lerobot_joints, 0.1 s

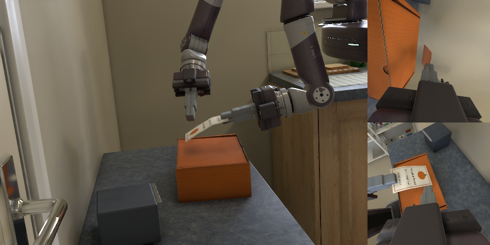R joints 4 44 39 71 -104 -45 36, 522 -64 156, 18 68 -71, 96 -26 0, 0. L joints -43 49 61 84 37 -92 99, 443 14 155, 98 -10 -17, 16 -2 99, 0. Torso joints 845. Base. Camera 620 1054 398, -7 -97 -23, -99 9 -9
{"right_j1.pos": 3.5, "right_j2.pos": 44.4, "right_j3.pos": 38.9, "right_j4.pos": 71.4, "right_j5.pos": -104.1, "right_j6.pos": -45.3, "right_j7.pos": 35.9, "right_grip.pos": 0, "left_j1.pos": -43.1, "left_j2.pos": 49.4, "left_j3.pos": 61.0, "left_j4.pos": 84.1, "left_j5.pos": 36.8, "left_j6.pos": -92.2, "left_j7.pos": 98.8, "left_grip.pos": 0, "t1.pos": 844.9, "forward.pos": 0.0, "left.pos": 0.0, "turn_left.pos": 0.0}

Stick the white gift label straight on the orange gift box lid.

{"right_j1.pos": 3.5, "right_j2.pos": 44.4, "right_j3.pos": 38.9, "right_j4.pos": 71.4, "right_j5.pos": -104.1, "right_j6.pos": -45.3, "right_j7.pos": 36.0, "right_grip.pos": 0, "left_j1.pos": -42.8, "left_j2.pos": 50.0, "left_j3.pos": 61.0, "left_j4.pos": 83.6, "left_j5.pos": 36.6, "left_j6.pos": -92.3, "left_j7.pos": 98.7, "left_grip.pos": 0, "t1.pos": 844.8, "forward.pos": 0.0, "left.pos": 0.0, "turn_left.pos": 0.0}
